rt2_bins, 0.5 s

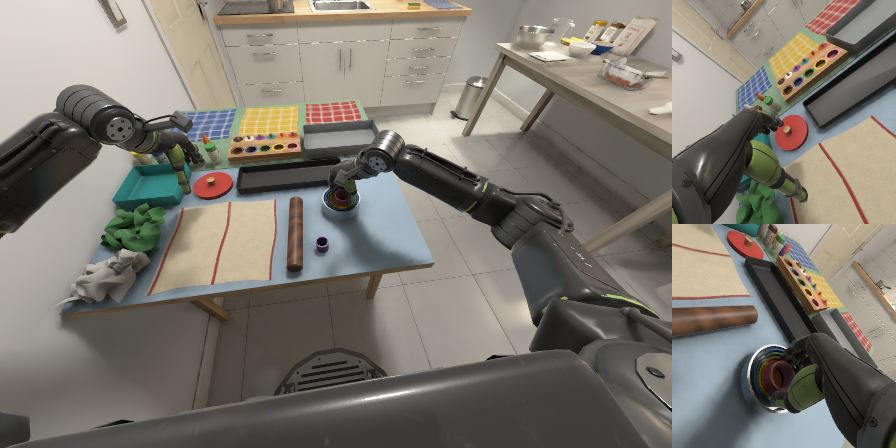R 553 -94 51, -1 0 -100, 84 54 0, 44, tips 16 16 125, 21 76 126, 4 74 126, -12 68 122, -27 70 109. L 583 282 153, -1 0 -100, -100 0 1, 96, tips 15 12 123, 21 -106 124, 4 -106 125, -13 -107 122, -28 -104 102. Base. Camera 97 -10 518, 60 -9 -79, -14 -99 0

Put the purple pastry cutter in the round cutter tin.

0 128 128 128 128 128 128 119 127 126 128 128 130 128 128 131 128 128 136 128 128 136 128 128 128 128 128 128 128 0 128 128 128 128 128 128 128 128 128 128 128 128 128 128 128 128 128 128
